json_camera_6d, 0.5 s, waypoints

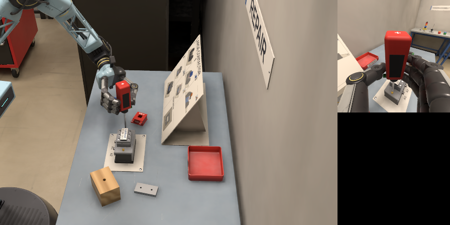R -165 -37 1527, 44 77 -46, -89 29 -36, 36, tips 0 -29 175, 30 30 178, 0 31 179, -30 32 177. Base. Camera 1186, 1 -75 -66
{"arm": {"position": [-0.165, -0.037, 1.527], "rotation": [0.146, -0.565, -0.812, -0.887, 0.289, -0.360], "gripper": 0.036, "thumb": [0.000, -0.029, 0.175], "index": [0.030, 0.030, 0.178], "middle": [0.000, 0.031, 0.179], "ring": [-0.030, 0.032, 0.177]}, "base": [0.000, 0.000, 0.000]}

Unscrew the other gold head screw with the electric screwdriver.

{"arm": {"position": [-0.164, -0.030, 1.532], "rotation": [0.142, -0.571, -0.809, -0.887, 0.289, -0.360], "gripper": 0.021, "thumb": [0.000, -0.008, 0.168], "index": [0.030, 0.017, 0.175], "middle": [0.000, 0.017, 0.175], "ring": [-0.030, 0.027, 0.176]}, "base": [0.000, 0.000, 0.000]}
